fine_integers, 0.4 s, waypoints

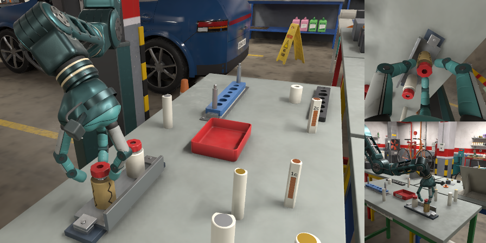R 457 -287 950, -1 0 -100, -93 -38 1, 46, tips 0 -31 152, 27 16 152, -27 16 152. Base. Camera 894 -466 1246, -69 59 -42, 66 75 -2
45690,-28665,95046,26038,-17504,-65,4614,0,-3113,15206,2739,1581,15214,-2716,1568,15213,0,0,0

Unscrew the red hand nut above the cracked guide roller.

45734,-28539,95015,18890,-25077,35,3293,0,-2453,15203,2020,1197,15222,-2100,1243,15213,0,0,0
